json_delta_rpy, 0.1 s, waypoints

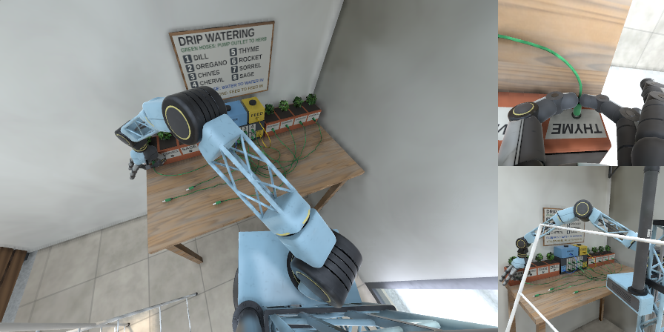R 572 719 856, 10 15 -98, -41 91 10, 1, tips 0 -17 158, 30 108 169, 0 7 160, -30 108 169. Base. Head -2 54. Camera 13 201 1605, 59 -2 -81, -3 -100 0

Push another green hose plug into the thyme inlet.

{"arm": {"position": {"x": 9.2, "y": 3.2, "z": 2.7}, "rotation": {"roll": 0.2, "pitch": -0.3, "yaw": 0.5}, "grip": 0.00, "thumb": {"thumb_x": 0.0, "thumb_y": 3.9, "thumb_z": -2.3}, "index": {"index_x": 0.0, "index_y": 4.0, "index_z": -3.0}, "middle": {"middle_x": 0.0, "middle_y": -4.5, "middle_z": -2.3}, "ring": {"ring_x": 0.0, "ring_y": 3.2, "ring_z": -2.4}}, "base": {"forward": 0.1, "left": 0.0, "turn_left": 0.0}}
